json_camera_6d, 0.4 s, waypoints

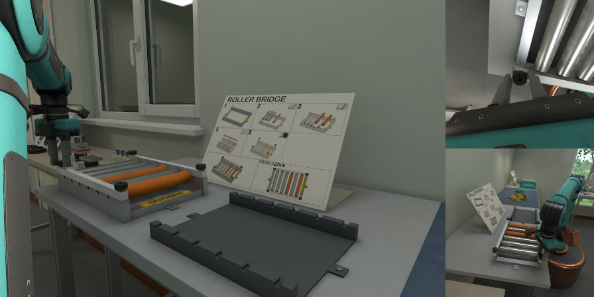R -460 37 819, 0 99 17, 96 5 -28, 33. Camera 248, -1 -99 -16
{"arm": {"position": [-0.460, 0.037, 0.819], "rotation": [0.288, -0.164, 0.943, 0.958, 0.048, -0.284], "gripper": 0.033}}

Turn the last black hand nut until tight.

{"arm": {"position": [-0.460, 0.037, 0.820], "rotation": [-0.142, -0.167, 0.976, 0.990, -0.032, 0.139], "gripper": 0.000}}
